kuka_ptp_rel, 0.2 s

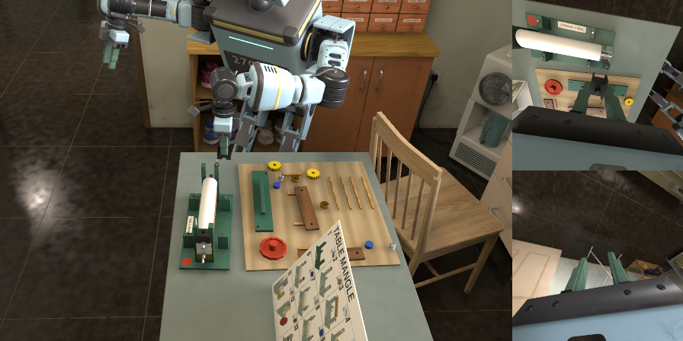R joints 121 72 -69 121 -94 107 -109, 446 -383 304, 30 -15 -94, 42 91 -1, 37. L joints 123 25 -86 76 -84 99 -13, 579 145 243, -1 0 -100, -91 -42 0, 27. Torso joints 423. Base. Camera 1549 728 1128, -68 -34 -65, -47 88 4

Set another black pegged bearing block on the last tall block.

L: PTP_REL {A1 -0.56, A2 -4.32, A3 -0.24, A4 -3.22, A5 -0.39, A6 -0.57, A7 2.79}
L: GRIP(0.0)
